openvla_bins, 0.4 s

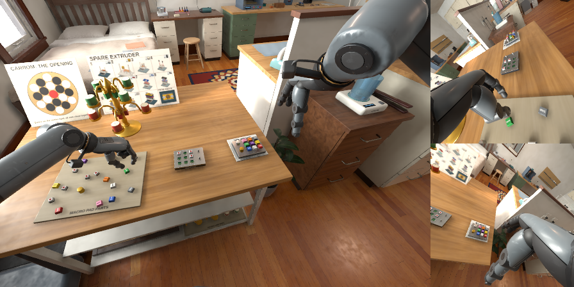R 184 -70 433, 0 70 72, 7 -72 69, 96, tips 17 -13 122, 29 106 123, 6 107 125, -18 107 121. L -326 71 651, 4 69 72, -76 49 -43, 9, tips 16 -28 124, 25 -64 125, 6 -44 75, -13 -40 67. Camera 1405, 0 -69 -72

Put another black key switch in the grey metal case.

128 128 128 128 128 128 255 128 128 128 128 128 128 128 128 128 128 128 128 59 150 110 128 119 117 26 128 128 128 128 128 128 128 128 128 128 128 128
